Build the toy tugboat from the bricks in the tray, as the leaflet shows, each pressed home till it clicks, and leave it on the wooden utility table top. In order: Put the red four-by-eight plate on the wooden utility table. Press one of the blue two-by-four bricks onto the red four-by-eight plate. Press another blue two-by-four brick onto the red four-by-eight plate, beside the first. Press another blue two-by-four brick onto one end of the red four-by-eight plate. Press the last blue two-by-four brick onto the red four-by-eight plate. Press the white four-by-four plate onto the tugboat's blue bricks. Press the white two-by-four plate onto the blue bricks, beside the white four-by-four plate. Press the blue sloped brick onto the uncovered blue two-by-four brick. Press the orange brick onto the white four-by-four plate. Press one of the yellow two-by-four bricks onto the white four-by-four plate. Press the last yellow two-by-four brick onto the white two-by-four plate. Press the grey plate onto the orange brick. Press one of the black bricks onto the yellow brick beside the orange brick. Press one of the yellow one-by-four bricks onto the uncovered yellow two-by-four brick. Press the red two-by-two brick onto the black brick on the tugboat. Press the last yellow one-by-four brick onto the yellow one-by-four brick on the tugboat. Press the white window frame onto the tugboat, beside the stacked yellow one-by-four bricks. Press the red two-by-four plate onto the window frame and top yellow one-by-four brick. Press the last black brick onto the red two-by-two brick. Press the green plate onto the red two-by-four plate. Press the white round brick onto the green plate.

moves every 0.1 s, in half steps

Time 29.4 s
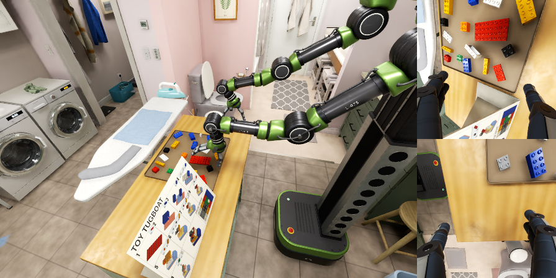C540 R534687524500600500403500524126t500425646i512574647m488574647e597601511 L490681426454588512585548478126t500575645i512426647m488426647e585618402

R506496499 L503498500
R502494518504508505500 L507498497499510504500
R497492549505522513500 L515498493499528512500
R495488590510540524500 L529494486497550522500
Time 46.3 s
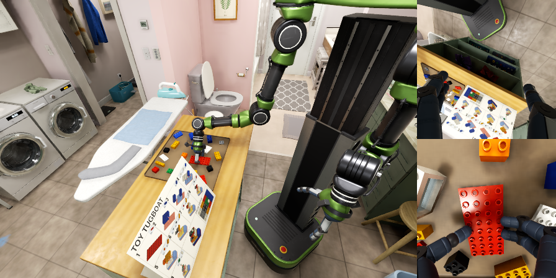C540 R476719460500600499520501598044t500468629i512530630m488529630e562642466 L577656335476592531494531405126t500575645i512426647m488426647e651641381

R503472500t500505498i500496499m500497499
R502462501m500496499
R502462501t500506498
R502472501
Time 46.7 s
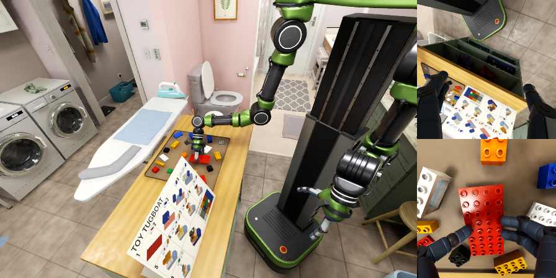C540 R476714460500600499520501598044t500469629i512530630m488530630e563642466 L577656335476592531494531405126t500575645i512426647m488426647e651641381

Rt500507498i500494499m500495499
hold
R503498500t500508497i500493498m500494498
hold
Rt500510496i500492497m500493497
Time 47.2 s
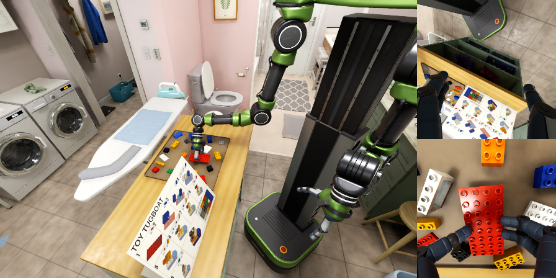C540 R476712460500600499520501598044t500469629i512530631m488530631e564642466 L577656335476592531494531405126t500575645i512426647m488426647e651641381

R502498501 L503502500
Rt500511496i500491497m500492497e503508500 L503506500e500508500
R502496501e503518500 L504516501e500516500
Rt500512495m500491497e506528499 L504526501e500528500
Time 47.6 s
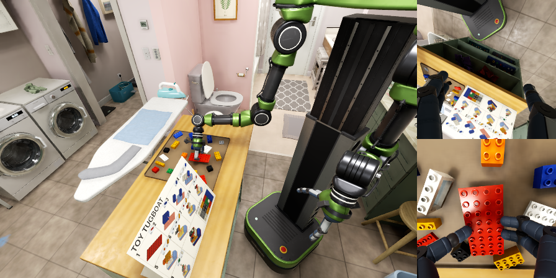C540 R476712460500600499520501598044t500469629i512530631m488529630e564643466 L578658335476592531494531405126t500575645i512426647m488426647e651642381

Re506538499 L502534501e500536500
Rt500513494i500490496m500490496e506544499 L502540501e498544499
Re506550499 L502546501e498550499
Rt500514494i500489496m500489496e503552500 L503550500e498552499
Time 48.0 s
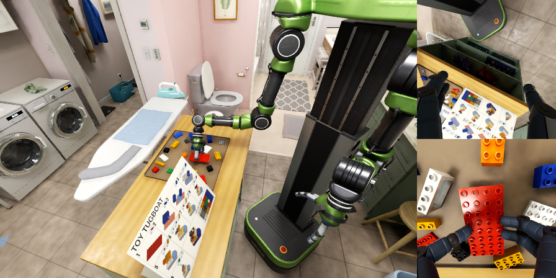C540 R476712460500600499520501598044t500469629i512530631m488529630e565649466 L577665335476592531494531405126t500575645i512426647m488426647e651649381

Re503552500 L503550500e498552499
Rt500515494i500488496m500488496e500550500 L503548500e498550499
Re500546500 L503546500e498546499
R500500500e500540500 L502540501e498540499
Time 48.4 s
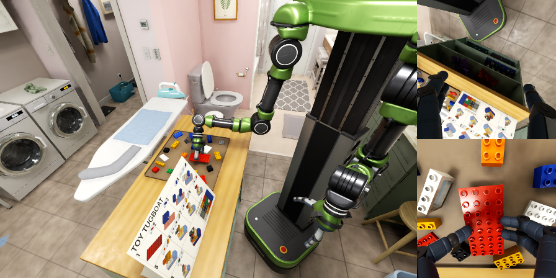C540 R476712460500600499520501598044t500469629i512530631m488529631e565657466 L578672335476592531494531405126t500575645i512426647m488426647e651657381

Re497532500 L502532501e500532500
L502522501e500522500
R503500500
L503504500
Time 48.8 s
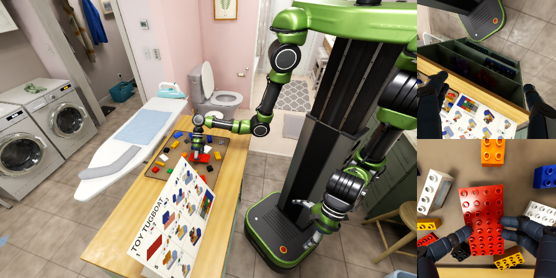C540 R476712460500600499520501598044t500469629i512530631m488529631e565662466 L577676335476592531494531405126t500575645i512426647m488426647e651661381

hold
hold
R502496504500502500500
R500476514500506500500
R497456535499512502500
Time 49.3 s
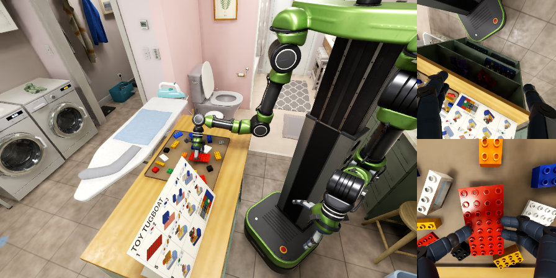C540 R476711461500600499521501598044t500469629i512530631m488529631e565662466 L577676335476592531494531405126t500575645i512426647m488426647e651661381

R492452573499520502500
R490464611500526500500
R489480637500530500500
R489492650500532500500
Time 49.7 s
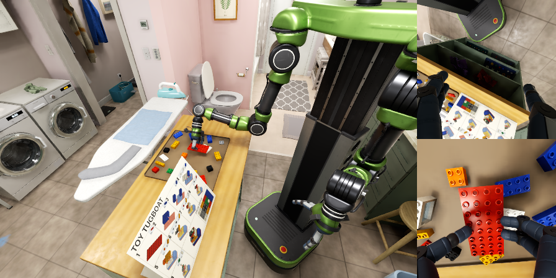C540 R474705478500600498535502594044t500469629i512530631m488529631e562661469 L578676335476592531494531405126t500575645i512426647m488426647e651661381

R487496653500532500500
R486498654502532501500
R486498654503530500500
R487498653503532500500
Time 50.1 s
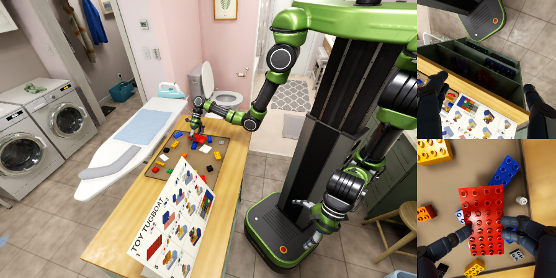C540 R471705503500600498551502586044t500469629i512530631m488529631e556659476 L577676335476592531494531405126t500575645i512426647m488426647e651661381

R488498651502530501500
R488498651502532501500
R489498654502530501500
R488500651502532501500
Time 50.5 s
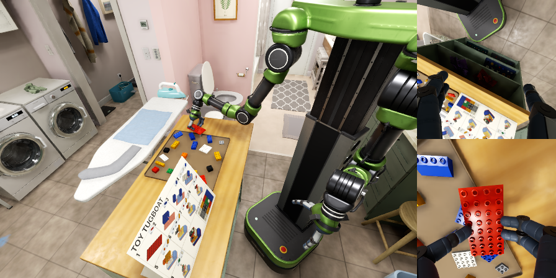C540 R469705527499600498565502576044t500469629i512530631m488529631e549655486 L577676335476592531494531405126t500575645i512426647m488426647e651661381

R489514642502530501500
R489532625502528501500
R493550589502524501500
R497558552502520501500
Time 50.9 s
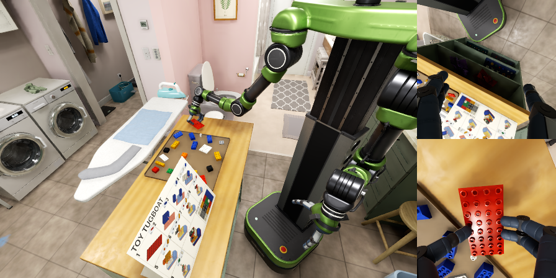C540 R467711547499600498576502565044t500469629i512530631m488529631e543649498 L577676335476592531494531405126t500575645i512426647m488426647e651661381

R502556521
R503548507
R503536500
R501524498
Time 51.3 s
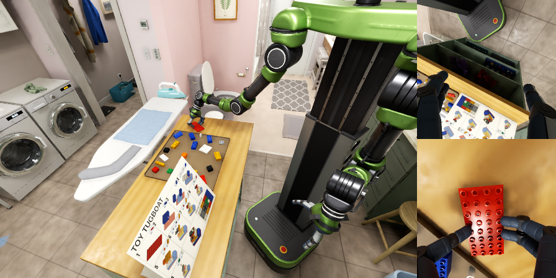C540 R467719548499600499579502562044t500469629i512530631m488529631e542648500 L577676335476592531494531405126t500575645i512426647m488426647e651661381

R501514498
hold
hold
hold
hold
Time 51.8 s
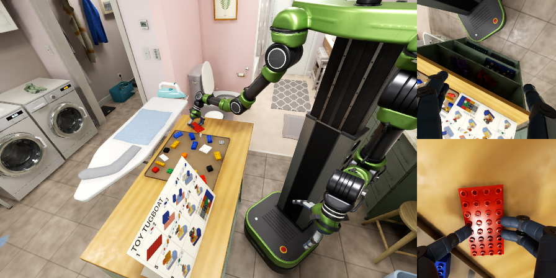C540 R467720548499600499579501562044t500469629i512529630m488529630e542647500 L578676335476592531494531405126t500575645i512426647m488426647e651661381

R504506498t500508497i500494498m500494498
R504506498498500499500t500500499i500499500m500499500
Rt500498500i500502500m500502500
R502502497t500497502i500503501m500503501
R502490497t500496505i500505503m500505503
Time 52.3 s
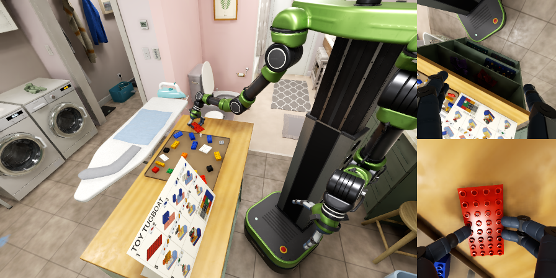C540 R467720548499600499579501562046t500468629i512531630m488531630e541647501 L578676335476592531494531405126t500575645i512426647m488426647e651661381

R503474495
R501450488500506500500t500495505i500503503m500502503
R497432473500514500500i500502502m500501502
R489432436500524500500t500499500
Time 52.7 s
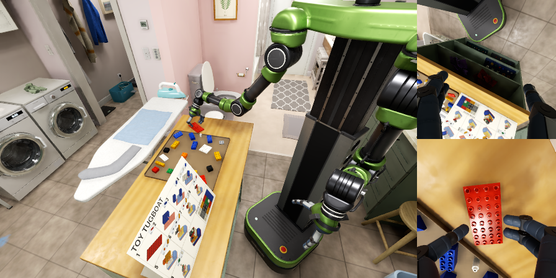C540 R466713546499600499581501558055t500463635i512535634m488534634e543649498 L577676335476592531494531405126t500575645i512426647m488426647e651661381

R482446398499530502500t500501499m500501501
R475468369499534502500
R474484364499534502500
R477496381499530502500
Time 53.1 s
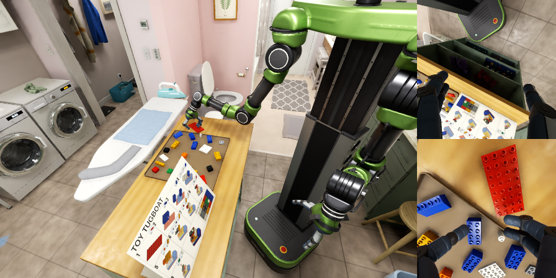C540 R462707526499600499591502542054t500464633i512535634m488535634e549655486 L577676335476592531494531405126t500575645i512426647m488426647e651661381

R483504407499522502500
R491514444499514502500
R497522473
R501522491
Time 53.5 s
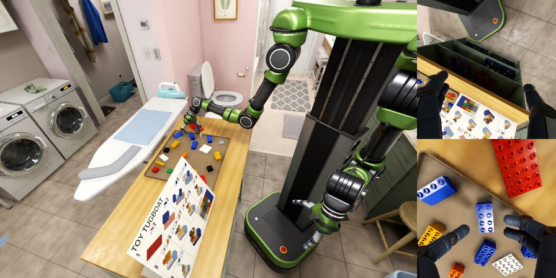C540 R460710517498600499594502535054t500464633i512535634m488535634e552658480 L577676335476592531494531405126t500575645i512426647m488426647e651661381

hold
hold
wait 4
R504496501
hold
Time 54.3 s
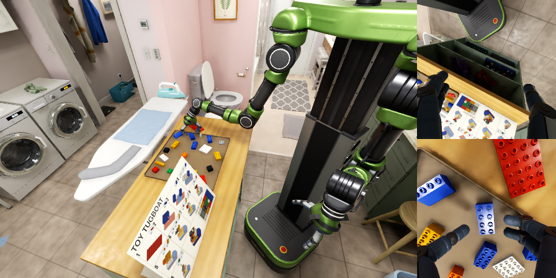C540 R460711517498600499594503535054t500464633i512535634m488535634e552658480 L577676335476592531494531405126t500575645i512426647m488426647e651661381

hold
hold
R502500501502500501500t500504496i500495496m500496496
R503502502t500505496m500495496
R503504502t500505497i500495497
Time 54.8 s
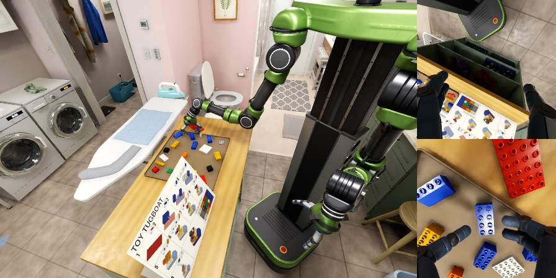C540 R460711517497600499594503535046t500468630i512531631m488531631e552658480 L577676335476592531494531405126t500575645i512426647m488426647e651661381

Rt500504499i500496499m500496499
R503504500t500505500i500495500m500495500
R503504500t500505500i500495500m500495500
R503512500t500506500i500495500m500495500
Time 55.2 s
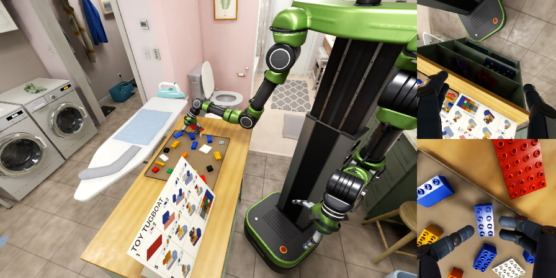C540 R460712517497600499594503535036t500473630i512526631m488526631e552658480 L577676335476592531494531405126t500575645i512426647m488426647e651661381

R503516500t500505500i500495500m500495500
R503518500t500505500i500495500m500495500
R503512500t500505500i500495500m500495500
R503506500t500505500i500495500m500495500
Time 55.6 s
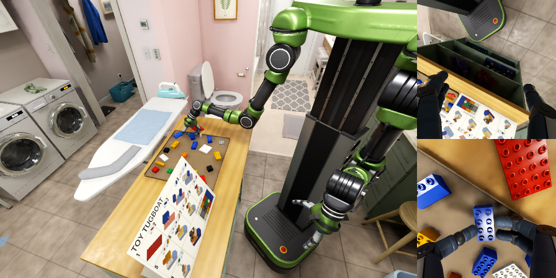C540 R460715517497600499594503535024t500479630i512521631m488521631e552658480 L577676335476592531494531405126t500575645i512426647m488426647e651661381

Rt500505500i500495500m500495500
Rt500505500i500495500m500495500
Rt500505500i500495500m500495500
Rt500505500i500495500m500495500
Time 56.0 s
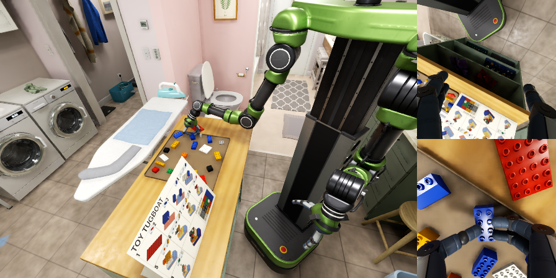C540 R460715517497600499594503535015t500484630i512516631m488516631e552658480 L577676335476592531494531405126t500575645i512426647m488426647e651661381

R503496500t500501500i500499500m500499500
R503486500t500505497i500497498m500497498
R503474500t500509494i500494496m500494496
R502462501t500511492i500492495m500492495
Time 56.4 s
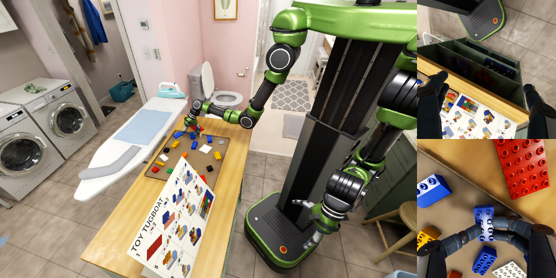C540 R460713517497600499594503535014t500484630i512516631m488516631e553658480 L577676335476592531494531405126t500575645i512426647m488426647e651661381

R502460501
R503470500t500512493i500491496m500491496
hold
hold
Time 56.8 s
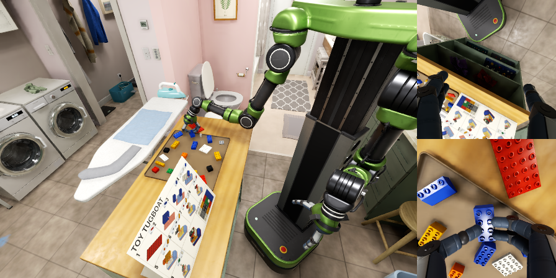C540 R460709517497600499594503535014t500484630i512516631m488516631e552658480 L577676335476592531494531405126t500575645i512426647m488426647e651661381

hold
hold
R504474515500494500500
R506454536500486500500
R510448576500476500500
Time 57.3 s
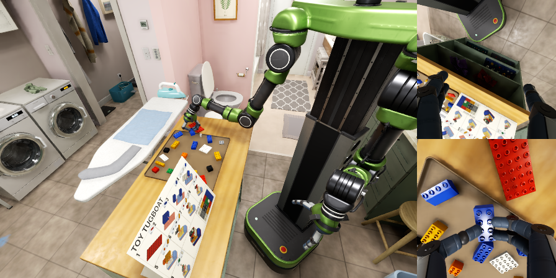C540 R461705520497600499592503539014t500484630i512516631m488516631e552657481 L577676335476592531494531405126t500575645i512426647m488426647e651661381

R514464611500470500500
R515492631500468500500
R516516629500468500500
R512538597500472500500
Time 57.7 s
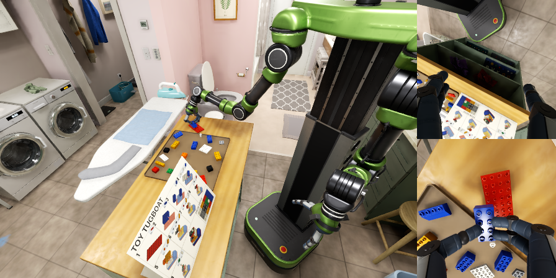C540 R463704540498600499584502554014t500484630i512516631m488516631e545652492 L577676335476592531494531405126t500575645i512426647m488426647e651661381

R510548561502478501500
R506546526502486501500
R505536511
R503524502
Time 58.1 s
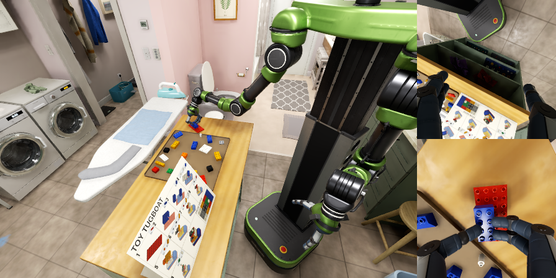C540 R463712546498600499579503561014t500484630i512516631m488516631e542648498 L577676335476592531494531405126t500575645i512426647m488426647e651661381

R503514500
hold
hold
hold
R503498500
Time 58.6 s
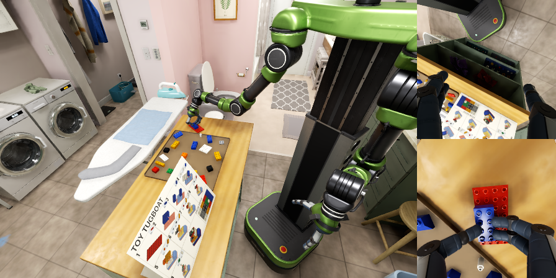C540 R463713546498600499579502561014t500484630i512516631m488516631e542648498 L577676335476592531494531405126t500575645i512426647m488426647e651661381

hold
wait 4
R500500497
R499500494
R499502494
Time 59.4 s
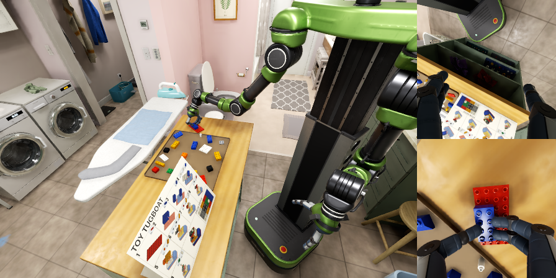C540 R463713545498600499579502561014t500484630i512516631m488516631e541648498 L577676335476592531494531405126t500575645i512426647m488426647e651661381

R500504497
R501510498
R503514500
R505524496
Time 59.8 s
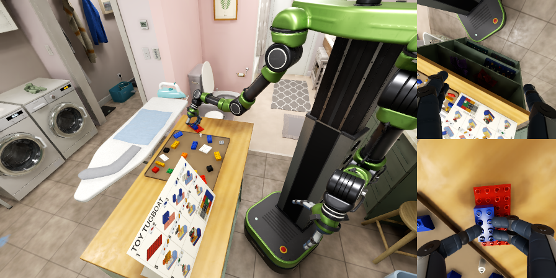C540 R463714545497600499579503561014t500484630i512516631m488516631e541648498 L578676335476592531494531405126t500575645i512426647m488426647e651661381

R507534497
R507536497
R507534497500500497500
hold
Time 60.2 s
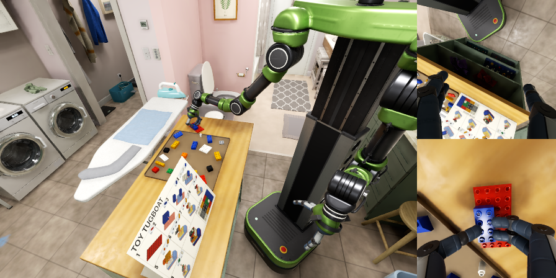C540 R463715545496600500579503561015t500484629i512516630m488516630e541647499 L578676335475592532494531405126t500575645i512426647m488426647e651661381

hold
hold
R504516498t500509496i500493497m500493497
R503500500t500503499i500497499m500497499
R503496500t500499500i500501500m500501500
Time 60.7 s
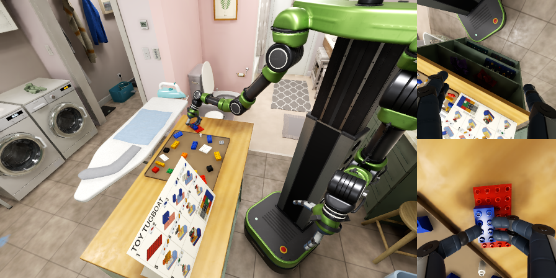C540 R463715545497600499579502561015t500484628i512516630m488516630e541647499 L578676335475592532494531405126t500575645i512426647m488426647e651661381

R503492500t500498500i500502500m500502500
R503482500t500496500i500504500m500504500
R506468495500502500500t500495500i500505500m500505500
R518454481500510500500t500490500i500510500m500510500
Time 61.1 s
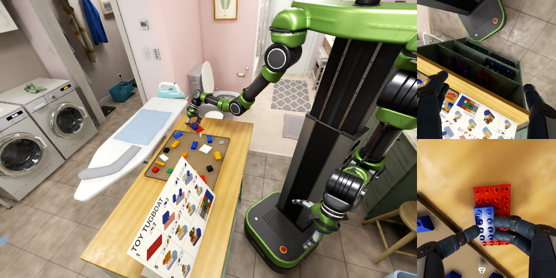C540 R463713545498600499579502561021t500481628i512519630m488519630e541648498 L577676335476592531494531405126t500575645i512426647m488426647e651661381

R532450462500520500500t500491501
R557460430500532500500
R577476402500540500500
R592488381499546502500
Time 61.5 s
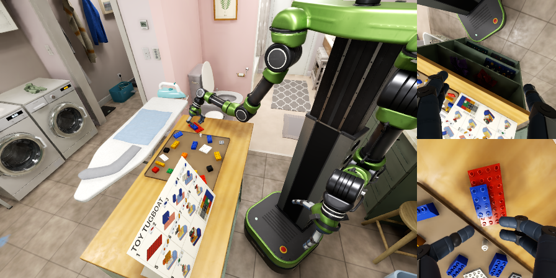C540 R469707536498600500587502549038t500472629i512527630m488527630e551655488 L577676335476592531494531405126t500575645i512426647m488426647e651661381

R598494373499548502500t500499500
R598498376499546502500
R592502384500544500500
R576512404498538499500
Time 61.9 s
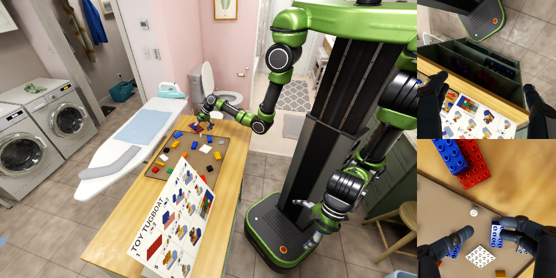C540 R485707517497600500597503525039t500472629i512528630m488528630e572662469 L578676335476592531494531405126t500575645i512426647m488426647e651661381

R555520429498530499500
R535528458
R518528481500508500500
R506524495
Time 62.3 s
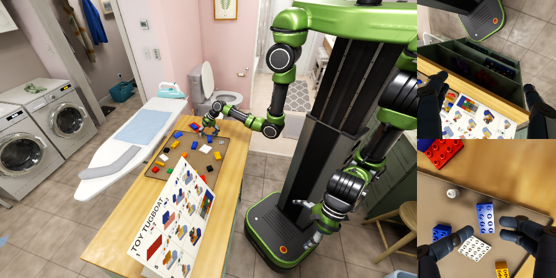C540 R492710507498600500599502512039t500472629i512528630m488528630e582663461 L578676335476592531494531405126t500575645i512426647m488426647e651661381

hold
R500508500
hold
hold
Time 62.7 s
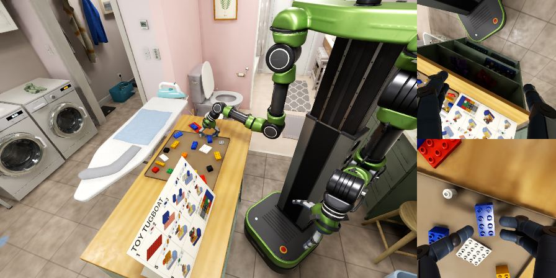C540 R492712507498600500599502511039t500472629i512528630m488528630e582663461 L578676335476592531494531405126t500575645i512426647m488426647e651661381

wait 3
R502500501
hold
hold
R502508501t500505500i500495500m500495500
R502516501
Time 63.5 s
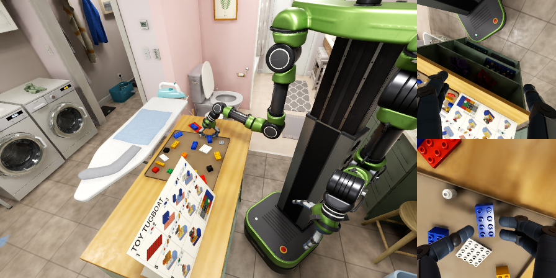C540 R492713507498600500599502511035t500474629i512526630m488526630e582663461 L578676335476592531494531405126t500575645i512426647m488426647e651661381

R502518501t500505500
R503514500t500505500i500495500m500496500
R503508500t500505500i500496500m500496500
Rt500505500i500496500m500496500
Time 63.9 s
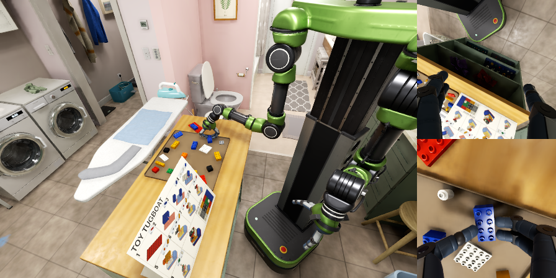C540 R492716507498600500599502511024t500480629i512520630m488521630e582663461 L578676335476592531494531405126t500575645i512426647m488426647e651661381

Rt500505500i500496500m500496500
Rt500505500i500496500m500496500
Rt500505500i500496500m500496500
R502498501t500505500i500496500m500496500
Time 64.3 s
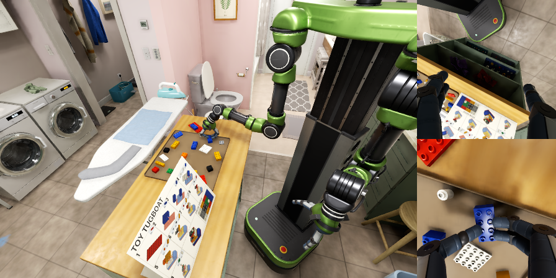C540 R492716507498600500599502511015t500485629i512517630m488517630e582663461 L578676335476592531494531405126t500575645i512426647m488426647e651661381

R502486501t500505500i500496500m500499500
R502474501t500502498i500499499
R502464501t500506495i500496497m500496497
R503462500t500510493i500492496m500492496
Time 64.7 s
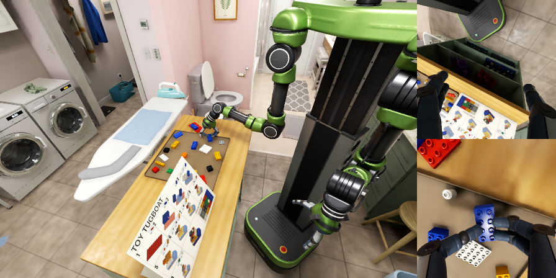C540 R492712507498600500599502511015t500485629i512517631m488517630e582663461 L578676335476592531494531405126t500575645i512426647m488426647e651661381

R503472500i500492496
R503484500t500510494
hold
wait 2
R500498500
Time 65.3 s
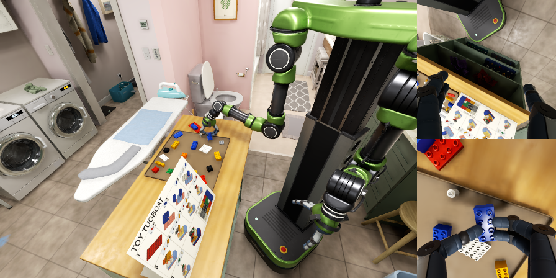C540 R492709507498600500599502511015t500485629i512517631m488517630e582663461 L578676335476592531494531405126t500575645i512426647m488426647e651661381

Re499506502 L502506501e500506500
Re496516502 L502514501e500516500
Re496526502 L502524501e500526500
Re496528502 L503526500e498528499
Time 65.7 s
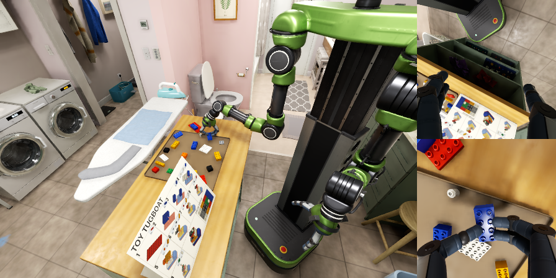C540 R492709507498600500599502511015t500485629i512517631m488517630e582665462 L578679335476592531494531405126t500575645i512426647m488426647e651663381

R502498501 L503520500e498524499
hold
hold
hold
hold
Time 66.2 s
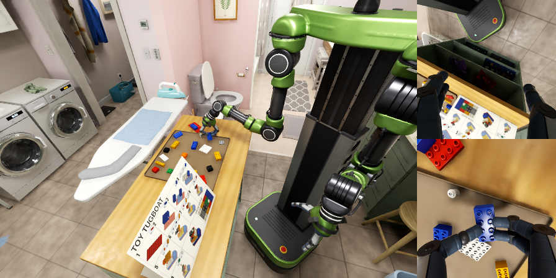C540 R492709507498600500599502511015t500485629i512517631m488517630e581668462 L578681335476592531494531405126t500575645i512426647m488426647e651666381

R497478510500494500500
R490458525500486500500
R472452556500476500500
R456462586500468500500
